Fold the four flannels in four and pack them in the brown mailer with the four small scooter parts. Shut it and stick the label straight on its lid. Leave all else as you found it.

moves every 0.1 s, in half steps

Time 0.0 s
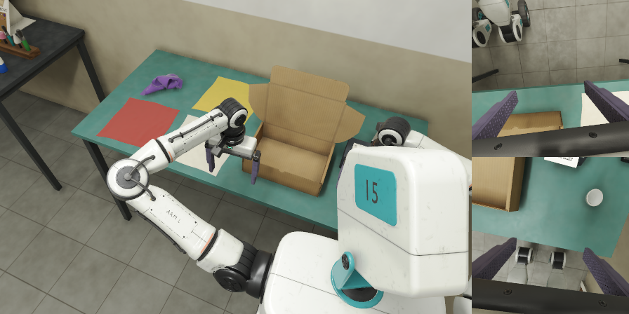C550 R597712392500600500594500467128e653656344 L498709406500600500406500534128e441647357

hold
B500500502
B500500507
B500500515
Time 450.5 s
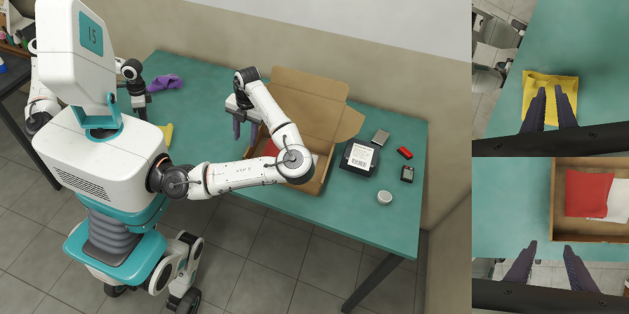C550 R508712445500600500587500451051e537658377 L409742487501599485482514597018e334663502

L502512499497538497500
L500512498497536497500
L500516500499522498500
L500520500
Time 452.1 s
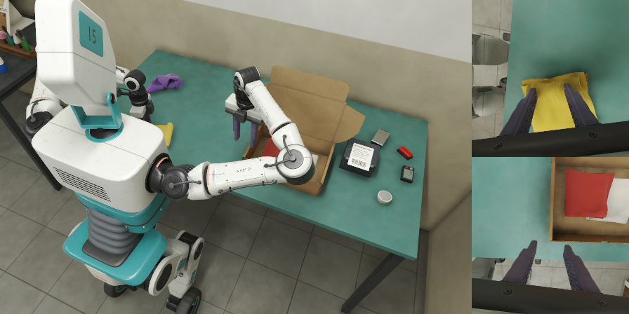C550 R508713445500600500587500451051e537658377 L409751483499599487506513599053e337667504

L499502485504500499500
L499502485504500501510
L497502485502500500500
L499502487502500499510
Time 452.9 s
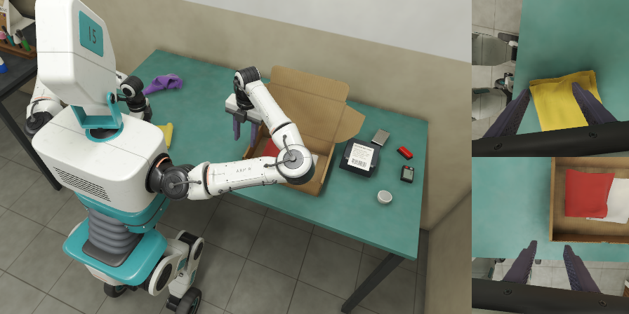C550 R508713445500600500587500451051e537658377 L408751478500600494506506600082e339665504

L500496500
L500488500
L500478500
L500468500
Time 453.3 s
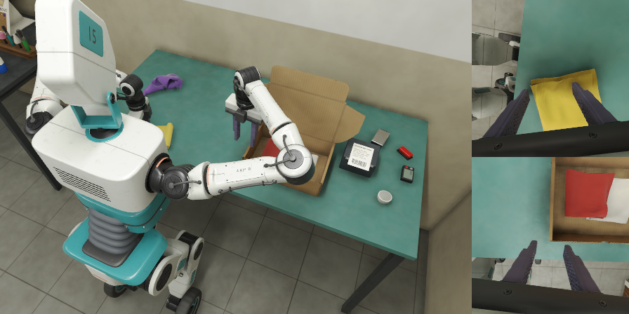C550 R508713445500600500587500451051e537658377 L408748478500600494506506600082e339664503

L500458500
L500456500
L500472500e498482493
hold
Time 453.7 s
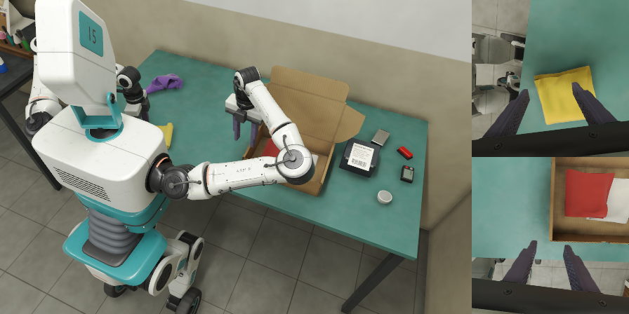C550 R508713445500600500587500451051e537658377 L408740478500600494506506600082e337660502

L500500500
hold
L498498501500502500494
R495500503 L487486513502510500500
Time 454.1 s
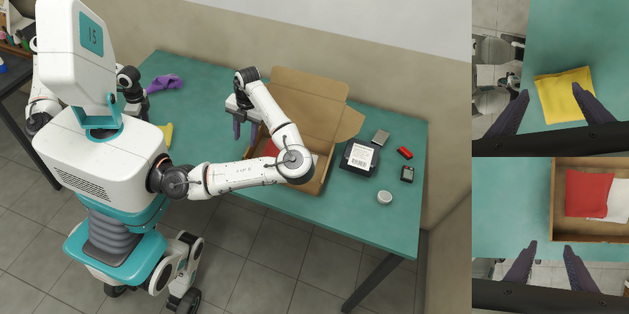C550 R508713445500600500587500451051e537658377 L408740479499600494508506600082e337660502

R490500506 L475472527502518499489
R486500509 L471466534502522499500
R483500510 L473466537504524499489
R481500512 L474468539504524499500
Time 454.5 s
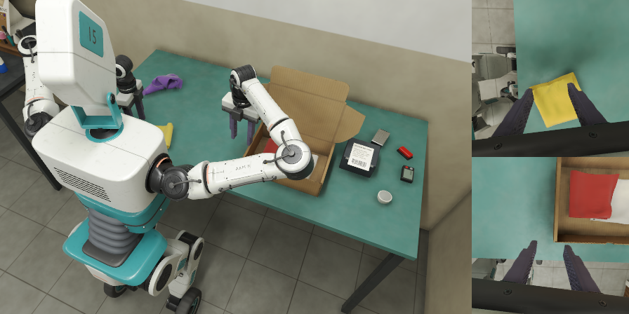C550 R505713447500600500587500451051e536656379 L402732486500600497525503597066e329660499

R479500511 L474472541504524499494
R476502513500496500500 L476478541504524499500
R474504514501490502500e493486519 L480482542506524499500
R472504516501488502500e493484521 L481484547504528501500
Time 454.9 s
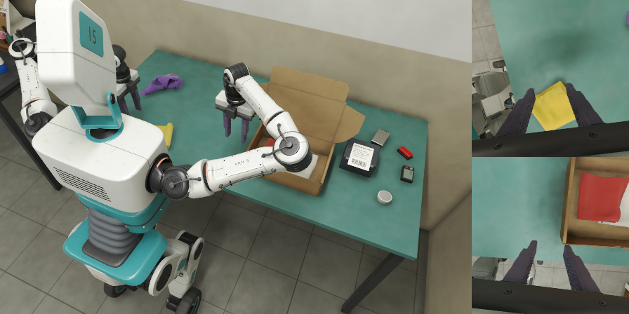C550 R499713450499600500589501455051e535653383 L397728495500600500542500591060e322661497

R469506517501488502500e492486525 L482486551502530500495
R467510519500488502500 L484490560500530500500
R464510520500490502500 L484490568500532500500e495502497
R462512522501490502500 L485490572502532500500
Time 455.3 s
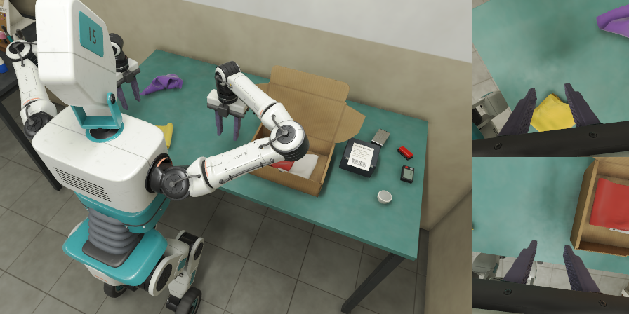C550 R492715454498600500593502462051e533650390 L393725509500600499563500578055e319662496

R458514523501488502500 L488490577502532500495
R456516522501488502500 L489492580502532500500
R453518524501490502500 L489494580500532500500
R450520527501490502500e481486547 L490492576502532500500
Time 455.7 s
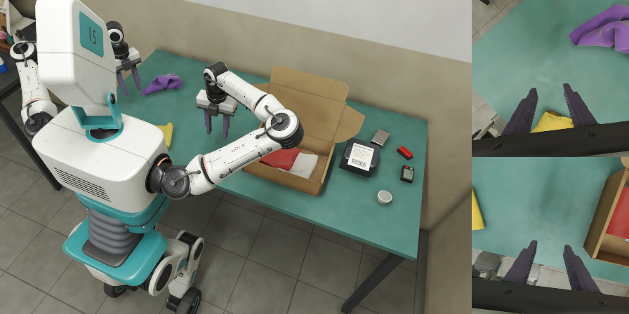C550 R482719459497600500595503470051e531649399 L391723526500600499579500561050e321663497

R448522529500488502500 L493494574502532500495
R446524528500488502500 L494494568502532500500
R444526530501490502500 L495496563502532500500
R439528531501490502500 L495496554502532500500
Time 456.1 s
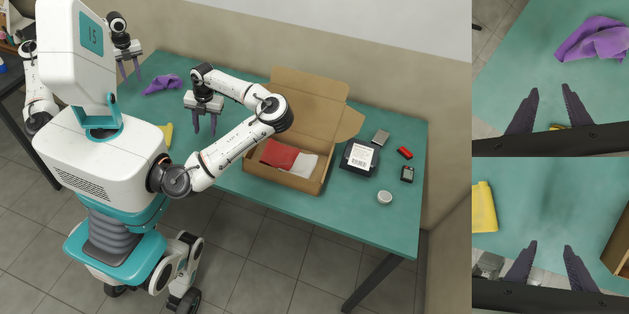C550 R470724466496600500598504479051e525647411 L389722541500600499592501540045e326664500

R437530532501488502500e465498560 L496496544502532500495
R434530534501488502500e461498559 L498498533502530499500
R432530533501490502500e457502560 L499498520502528499500
R430534535501490502500 L500500510500518500500
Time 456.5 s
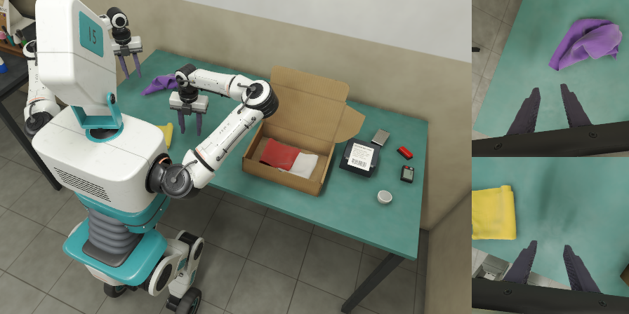C550 R455731473495600500599505487051e516647425 L389721547500600500598500520040e330665501

R427536538501488502500
R425536540501488502500
R423536539501488502500
R420538541501490502500e435522556
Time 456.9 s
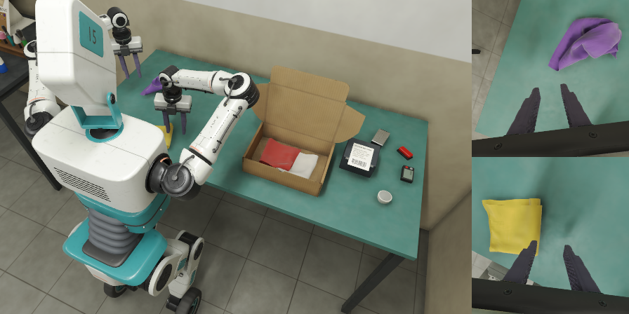C550 R438739481494600499600506496051e504652439 L389722547500600500598500519040e330665501

R425538540501490502500e435522550
R453524524
R484508508
hold
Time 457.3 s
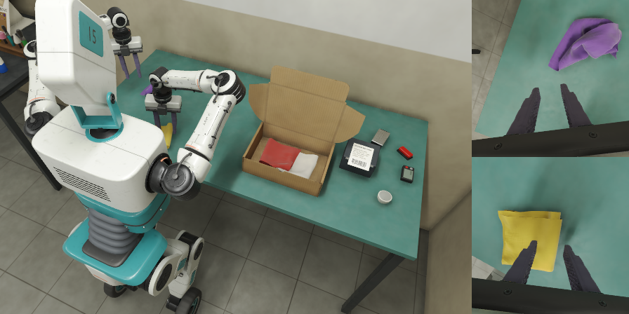C550 R430743486493600499600507499051e494655446 L389722547500600500598500519040e330665501

hold
R500514500 L500500500
R498528500
R498532500
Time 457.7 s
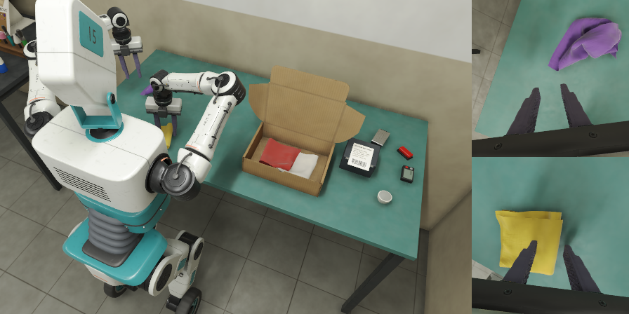C550 R429747486493600500600507500051e494657447 L389722547500600500598500519040e330665501

R498526501
R498522500
R498518500
R498512500
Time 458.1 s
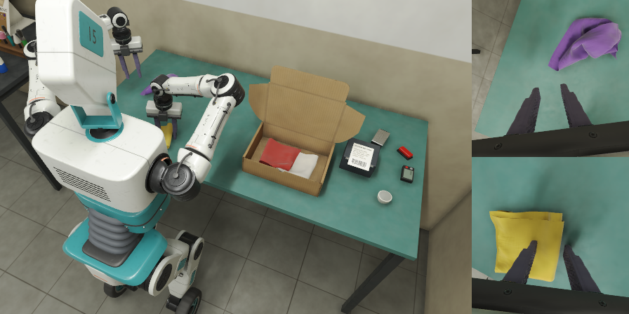C550 R429752486493600500600507499051e494659448 L389721547500600500598500519040e330665501

R500506502
hold
R500502500
R500502500500500500496
hold
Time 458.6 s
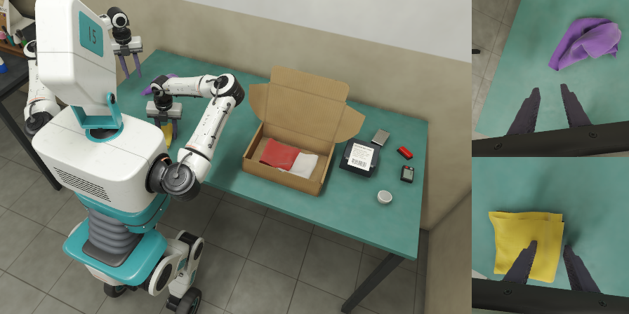C550 R429752486493600500600507499051e494660448 L389721547500600500598500519040e330665501

hold
hold
R498500500500500502495
R496500499
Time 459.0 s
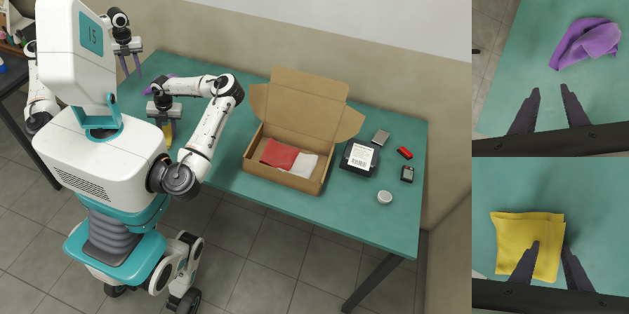C550 R429752486493600500600507499042e494660448 L389722547500600500598500519040e330665501

R496500499501500502492
R494502499
R494500501500500502496
R492500500
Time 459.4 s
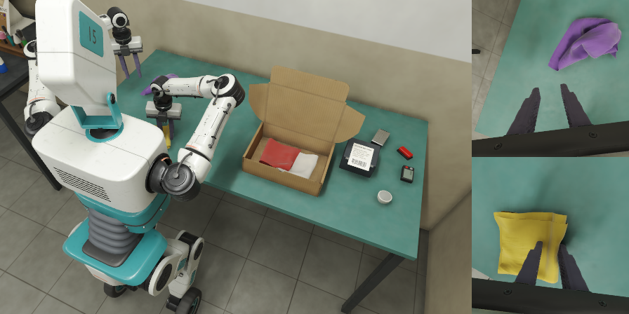C550 R428752486491600500600509499030e494660448 L389721547500600500598500519040e330665501

R494502501499500504494
R494502501501500504500
R494500501501500504494
R492500500
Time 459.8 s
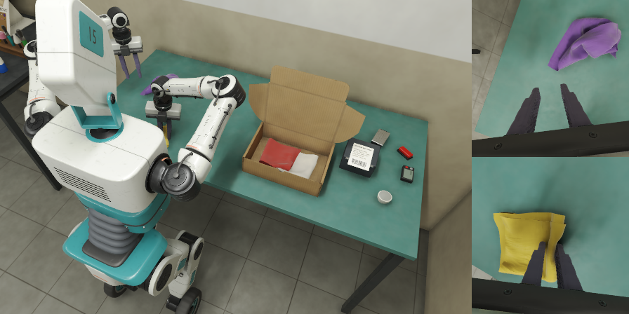C550 R426752486489599500599511499019e494661448 L389721547500600500598500519040e330665501

R494500501499500504495
R494500501
R496500501500500500495
R494500499
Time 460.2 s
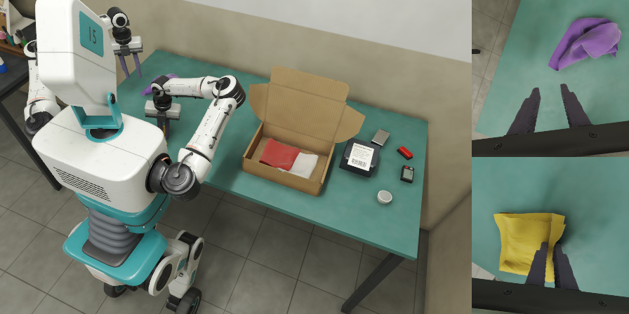C550 R425752486487599500599513499012e494661449 L389721547500600500598500519040e330665501

R494500499500500500494
R494500501
R494502501500500500495
R494502501500500500495
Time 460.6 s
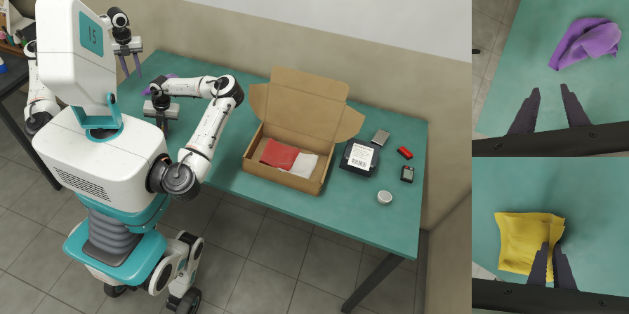C550 R424752486487599500599513499010e493661449 L389721547500600500598500519040e330665501

R496500499500500500495
hold
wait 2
R500500500
R500498500
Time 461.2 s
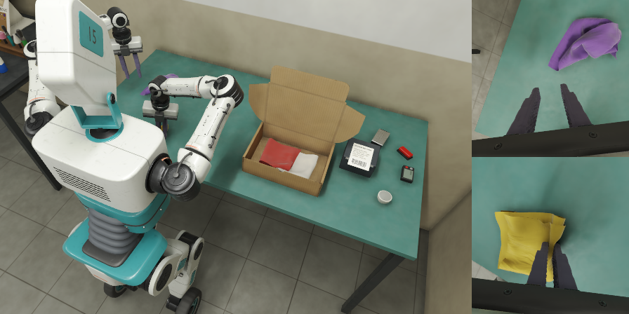C550 R423752486487599500599513499010e493661449 L389721547500600500598500519040e330665501

R500496500
R500492502
R500492502500500498500
R500490500499502494500
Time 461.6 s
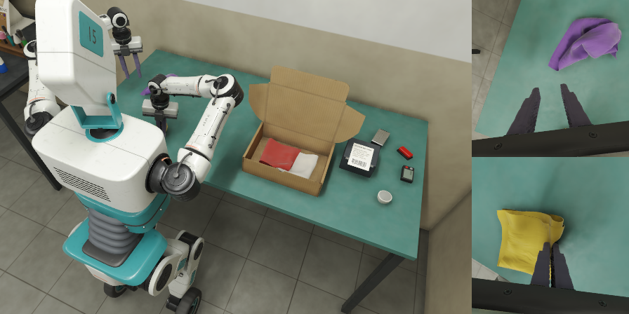C550 R423750486488599500599512499004e493660449 L389722547500600500598500519040e330665501

R500488500500502492500
R498484501499502494500
R498482500499502494500
R496480499499502494500
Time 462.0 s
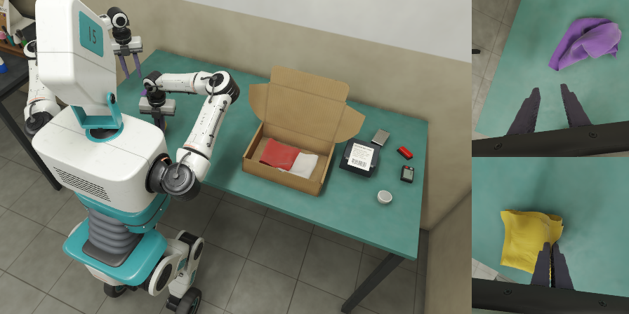C550 R423747486493600500600507498004e489657449 L389722547500600500598500519040e330665501

R496478499499502494500e480478499
R496476501500502492500
R494472501500502492500
R494474501499502494500
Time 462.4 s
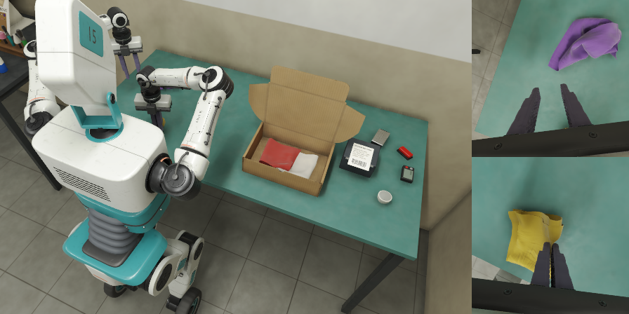C550 R422742486499600500600501496004e485653449 L389721547500600500598500519040e330665501

R496484499
hold
hold
hold
R502490500500502500500
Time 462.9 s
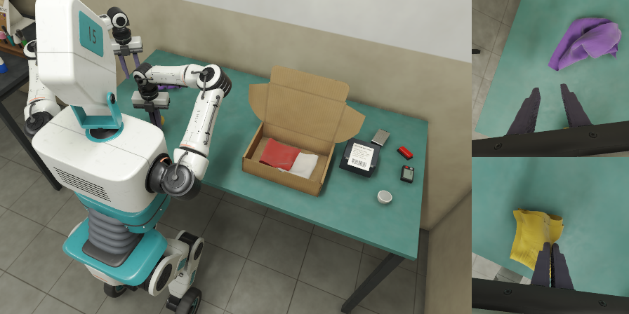C550 R421740486500600500600500496004e484652449 L389722547500600500598500519040e330665501

R502478500
R502472500502504500500
R502474500
R502476500500504500500
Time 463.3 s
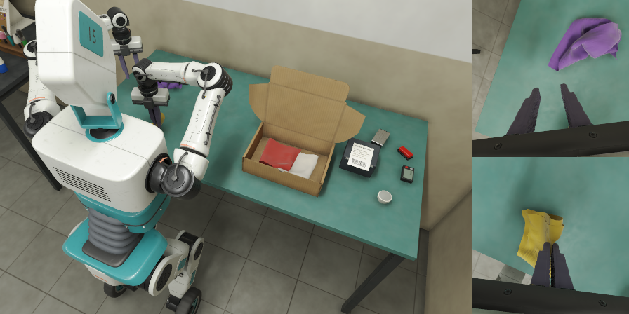C550 R422734486500600500600500494004e485649448 L389721547500600500598500519040e330665501

R500476500
R502474500498504500500
R502474500
R502476500500502500500
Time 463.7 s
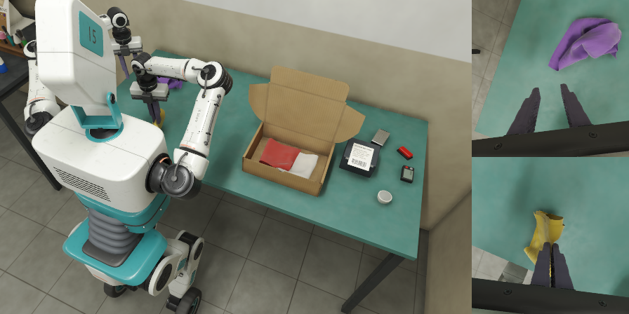C550 R422729486500600500600500491004e485647447 L389722547500600500598500519040e330665501

R500476500500504500500
R500474500
R502474500500504500500
R502476500
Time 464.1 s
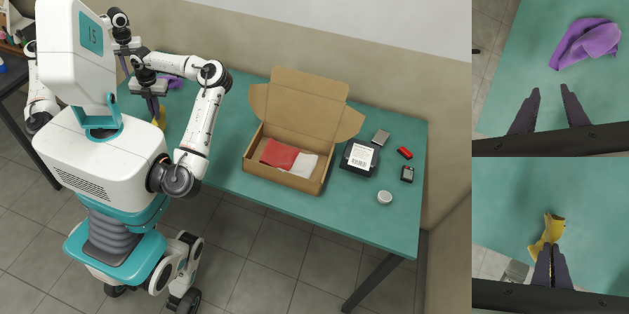C550 R422723486500600500599500488004e485645445 L389722547500600500598500519040e330665501

R502478499500502500500
R502486499
R500494500
hold
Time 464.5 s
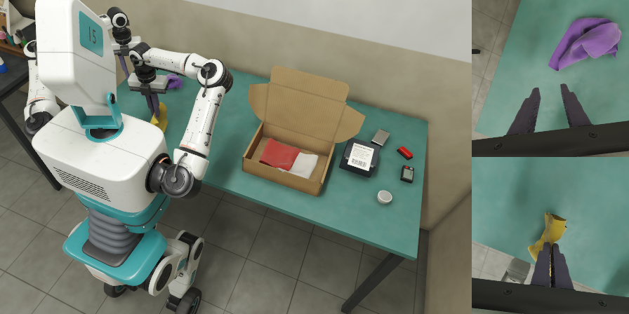C550 R423720486500600500599500487004e485644445 L389721547500600500598500519040e330665501

hold
hold
hold
hold
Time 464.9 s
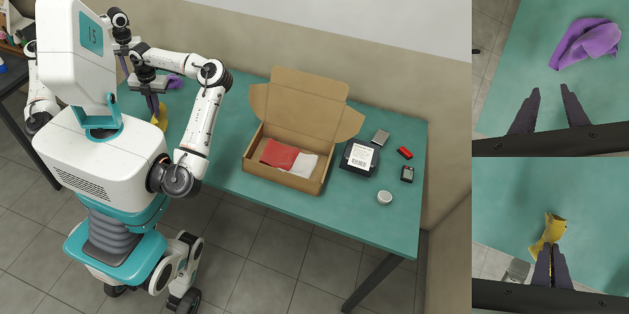C550 R422720486500600500599500487004e485644445 L389722547500600500598500519040e330665501

hold
hold
hold
hold
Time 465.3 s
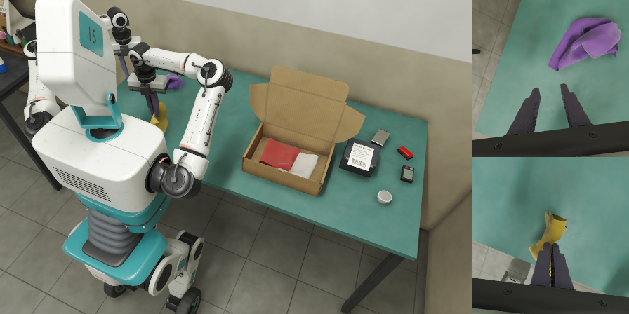C550 R422720486500600500599500487004e485644445 L389722547500600500598500519040e330665501

hold
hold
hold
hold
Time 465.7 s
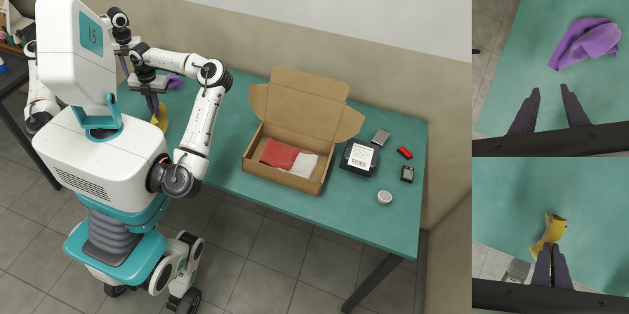C550 R422720486500600500599500487004e485644445 L389722547500600500598500519040e330665501

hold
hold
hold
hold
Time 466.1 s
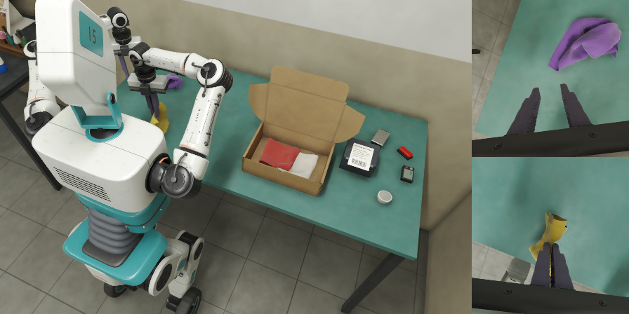C550 R422720486500600500599500487004e485644445 L389722547500600500598500519040e330665501

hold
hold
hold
R522480495500504500500e514484485
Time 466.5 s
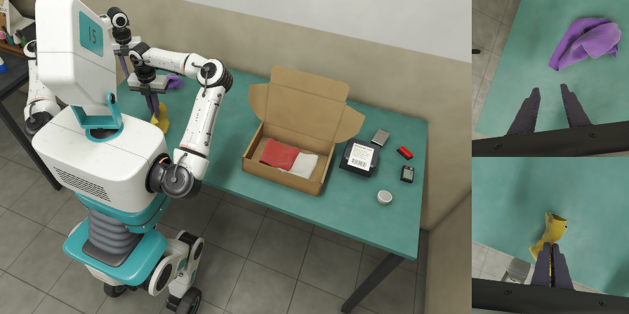C550 R422720486500600500599500487004e485644445 L389722547500600500598500519040e330665501

R542462489500506500500
R550456487500506500500
R550458487500506500500
R552460488
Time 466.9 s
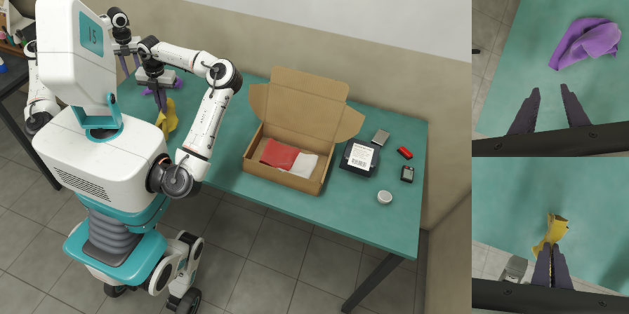C550 R432711484500600500599501483004e493640438 L389722547500600500598500519040e330665501

R555462486500504498500
R557468487498506500500
R556470489498506500500e535490467
R560476490500506500500e535490465
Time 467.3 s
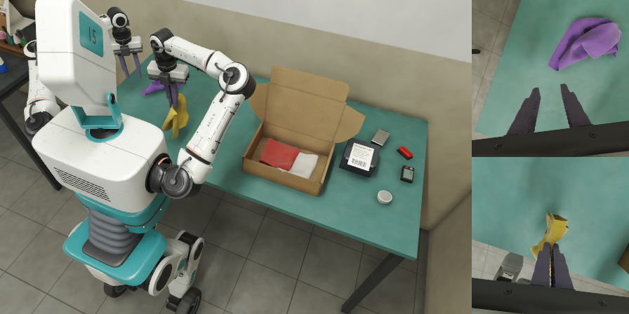C550 R445704481499600500598501479004e502638431 L389722547500600500598500519040e330665501

R562480488500506498500
R565484487499506498500
R569488488498506500500
R574490491500506500500
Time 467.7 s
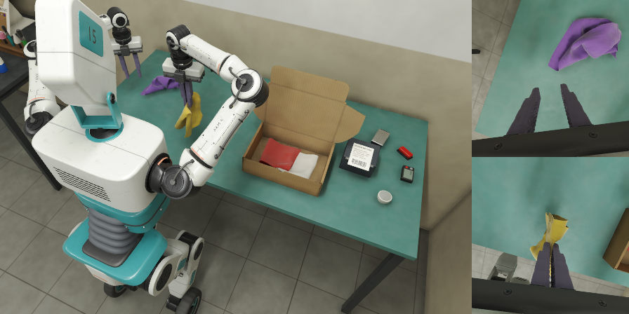C550 R459700478500600500597500475004e511638424 L389722547500600500598500519040e330665501

R580490490500508500500e538508460
R584490491500508500500e534508459
R586490494499506498500e534512461 Le499492498
R586490494500506498500e531512464
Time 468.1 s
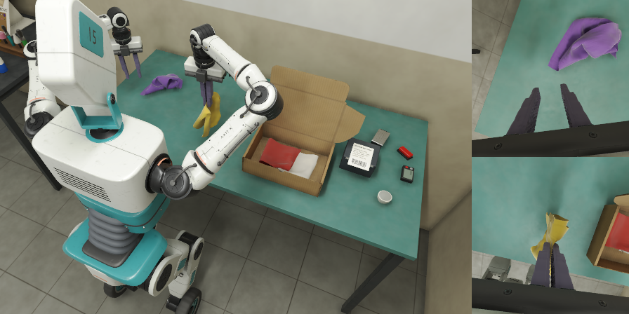C550 R477698477500600500595500470004e519641415 L389721547500600500598500519040e330664501

R586492492500508498500e531514464
R586494492500508500500e526514467
R584494491498506500500
R580494490499506498500
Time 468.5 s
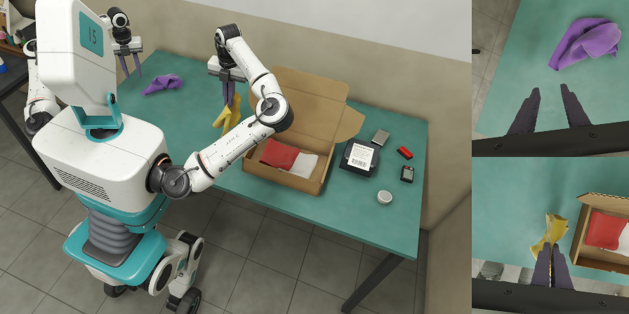C550 R496697475499600500594501465004e525644407 L389722547500600500598500519040e330664501

R575496487500508498500
R569498486500508500500
R563498484500506500500
R558500481
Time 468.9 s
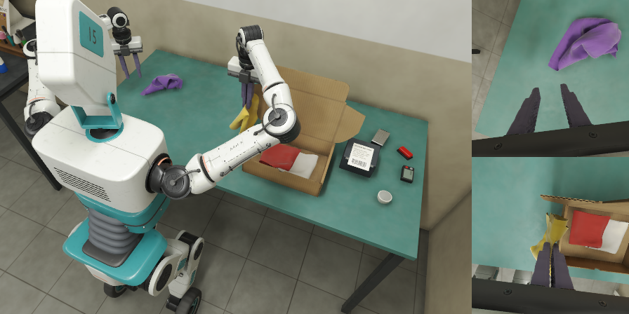C550 R511696472499600500592501460004e530648401 L389722547500600500598500519040e330664501

R554502480e511508472
R555504478e511506472
R553504478
R548508479
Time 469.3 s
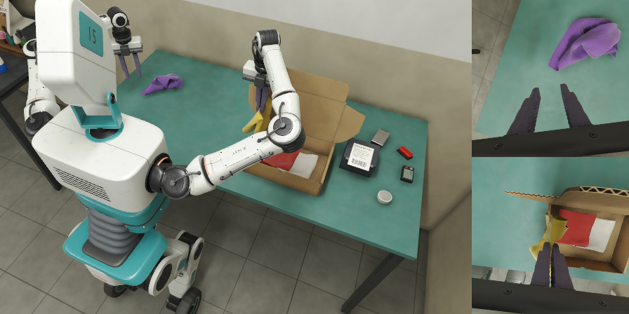C550 R523696467499600500592501460004e532650395 L389721547500600500598500519040e330664501

R542510479
R533510483
R526510488
R516514494
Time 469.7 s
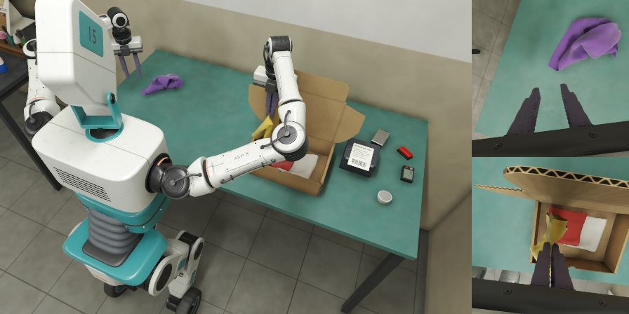C550 R531699463500600500592500460004e534653391 L389721547500600500598500519040e330664501

R509518496
R507526498
R507532498
R505538497
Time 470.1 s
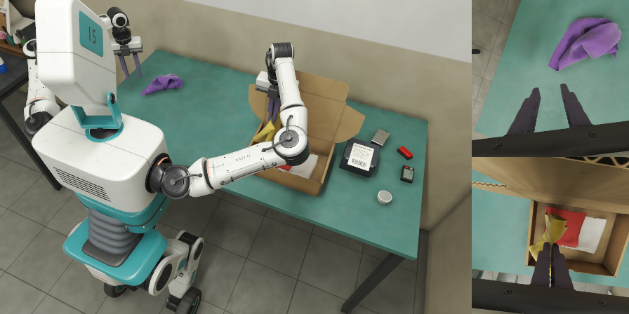C550 R533704463500600500592500460004e536656390 L389722547500600500598500519040e330664501

R504542499
R502546499
R502546499e504510491
R500528498e501504494
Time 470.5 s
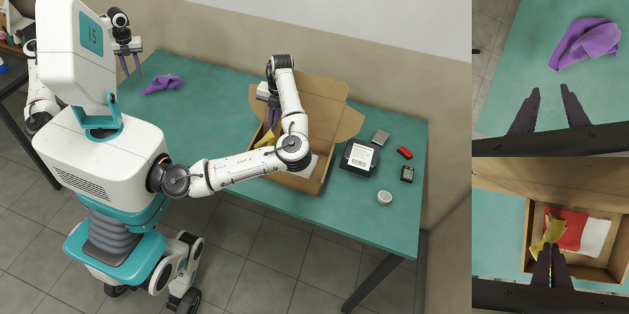C550 R533714462500600500592500460004e537659388 L389721547500600500598500519040e330664501

R500508500
hold
hold
hold
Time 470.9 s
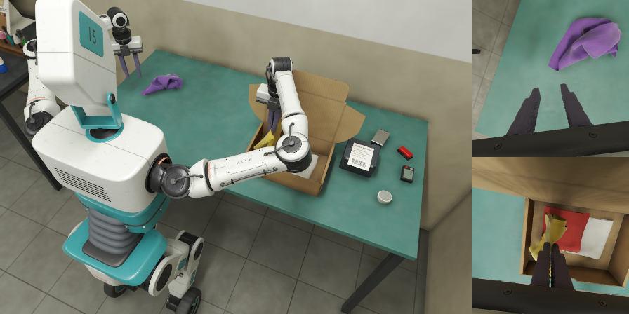C550 R533715462500600500592500460004e537659388 L389721547500600500598500519040e330664501

hold
hold
hold
hold
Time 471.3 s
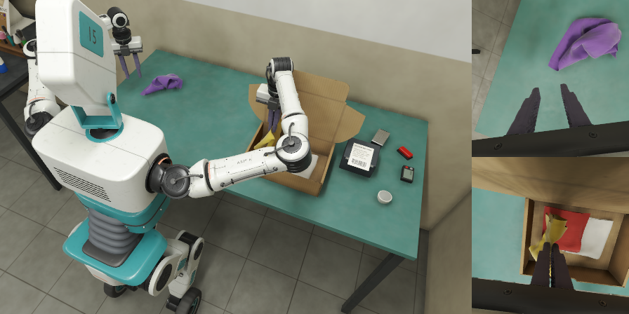C550 R533715462500600500592500460004e537659388 L389721547500600500598500519040e330664501

hold
hold
hold
hold
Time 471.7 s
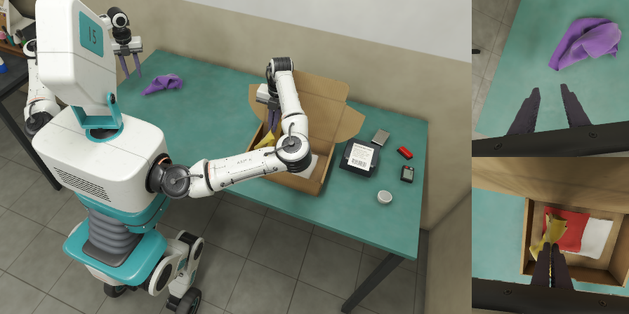C550 R533715462500600500592500460004e537659388 L389722547500600500598500519040e330664501

hold
hold
hold
hold
